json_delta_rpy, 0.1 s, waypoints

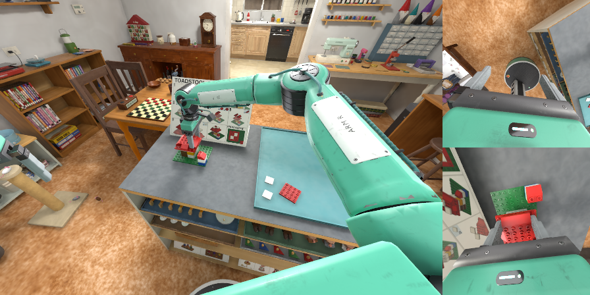R 694 -20 94, 0 -1 -100, -90 45 0, 63. L 416 380 264, -1 0 -100, 39 -92 0, 110. Base. Camera 136 -16 560, 71 -16 -68, -22 -98 0

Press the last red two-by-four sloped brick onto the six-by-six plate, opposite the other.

{"right": {"position": {"x": 0.0, "y": 0.0, "z": -14.0}, "rotation": {"roll": -0.5, "pitch": 0.0, "yaw": 0.0}, "grip": 0.48}, "left": {"position": {"x": 0.1, "y": -0.2, "z": 0.1}}, "base": {"forward": 0.2, "left": -0.3, "turn_left": 0.0}}
